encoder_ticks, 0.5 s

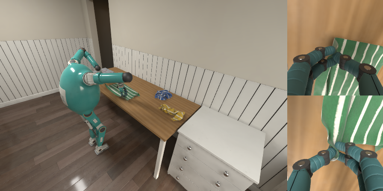R joints 88 79 -101 137 60 -62 70, 359 -252 885, 28 -1 -96, 93 27 27, 0, tips 0 -6 144, 12 7 146, -12 7 146. L joints 107 73 -123 135 -121 50 100, 368 241 885, 28 -1 -96, 95 12 28, 0, tips 0 4 143, 12 -8 146, -12 -3 143. Torso joints 488. Base. Camera -407 -1263 1666, 63 58 -52, 70 -72 5
3052,2952,896,3603,2725,1348,2841,0,0,-6,144,12,7,146,-12,7,146,3265,2882,648,3579,671,2621,3185,0,0,4,143,12,-8,146,-12,-3,143,488,0,0,2048

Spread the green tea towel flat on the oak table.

3129,2952,927,3524,2861,1338,2720,0,0,3,139,12,1,143,-12,-1,143,3339,2889,675,3500,836,2618,3016,0,0,-3,139,12,0,142,-12,-1,142,488,0,0,2048
